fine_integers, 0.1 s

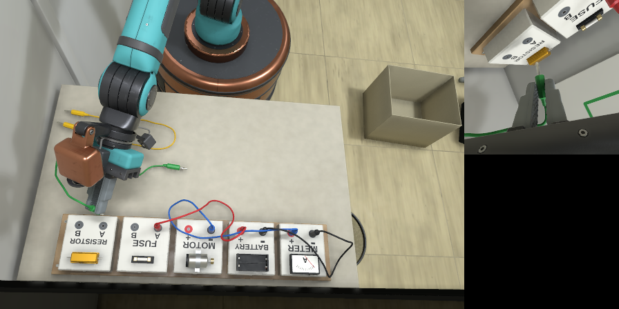R 910 74 119, 86 7 -51, 5 97 23, 11. Camera 983 293 789, -38 -3 -92, -37 92 12
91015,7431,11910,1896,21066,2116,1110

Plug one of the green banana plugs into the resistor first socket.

92317,8001,10271,-873,20612,626,50
